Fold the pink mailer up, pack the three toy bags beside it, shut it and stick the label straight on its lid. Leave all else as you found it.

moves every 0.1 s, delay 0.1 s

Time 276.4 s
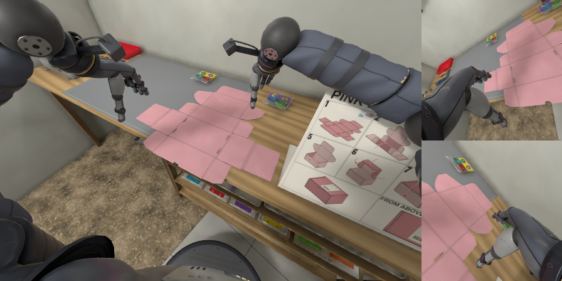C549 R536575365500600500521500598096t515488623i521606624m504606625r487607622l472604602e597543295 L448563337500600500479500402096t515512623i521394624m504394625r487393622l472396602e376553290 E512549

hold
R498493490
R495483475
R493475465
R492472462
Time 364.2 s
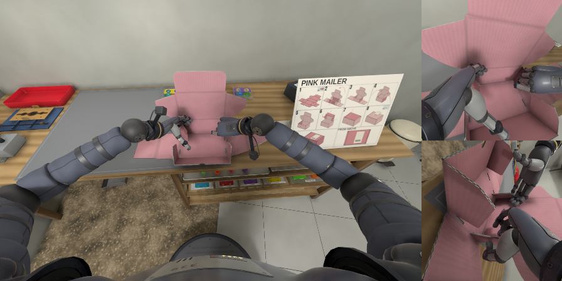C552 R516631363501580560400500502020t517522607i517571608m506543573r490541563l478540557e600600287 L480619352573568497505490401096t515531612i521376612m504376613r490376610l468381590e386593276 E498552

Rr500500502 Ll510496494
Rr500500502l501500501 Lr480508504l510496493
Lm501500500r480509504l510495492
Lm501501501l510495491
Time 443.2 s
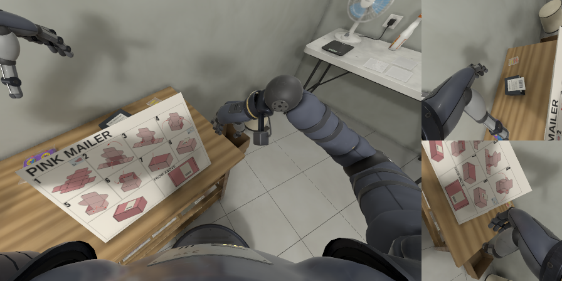C554 R514599329506598516406500533037t515521625i521573626m504573626r488573622l473575609e600590294 L412547328483599502492500400096t515529613i521378613m504377614r487377611l472383592e366545263 E499554

L502500500
L501500500
hold
hold
hold
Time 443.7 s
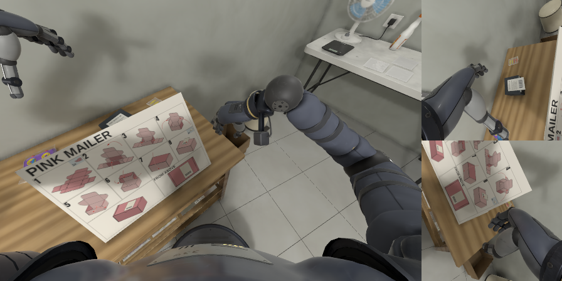C554 R514599329506598516406500533037t515521625i521573626m504573626r488573622l473575609e600590293 L412547328483598501492500400096t515529613i521378613m504377614r487377611l472383592e366545263 E499554

E503499
E518496
E543490
E575484
E605477
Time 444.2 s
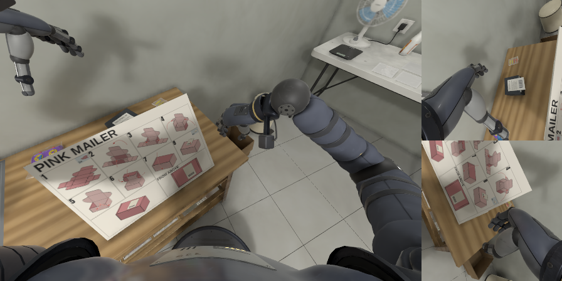C553 R524600326507599516409500542037t515521625i521573626m504573626r488573622l473575609e606591283 L422547336483598503482500402096t515529613i521378613m504377614r487377611l472383592e370545276 E505553

E631471
E649467
E660465
E660465
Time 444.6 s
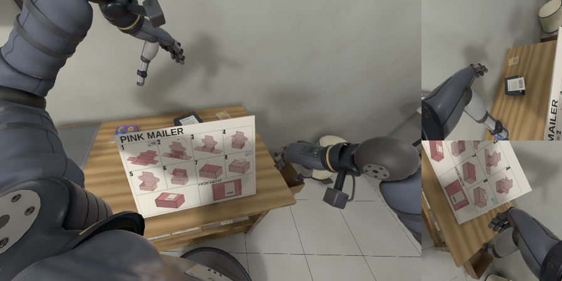C546 R570602298515599509445500584037t515521625i521573626m504573626r488573622l473575609e617593218 L489550359487598512433500426096t515529613i521378613m504377614r487377611l472383592e413548336 E537546

E652467
E635471
E611476
E580483
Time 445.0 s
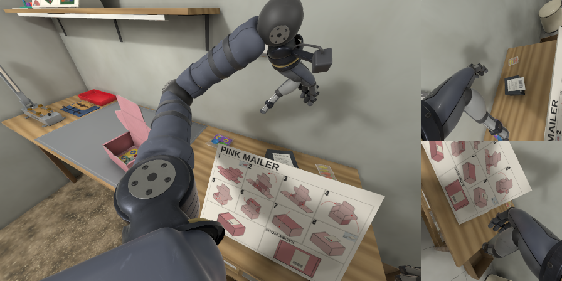C538 R597605241517599499506500600037t515521625i521573626m504573626r488573622l473575609e587596148 L568553339497598517402500480096t515529613i521378613m504377614r487377611l472383592e493551365 E573538

hold
hold
hold
hold
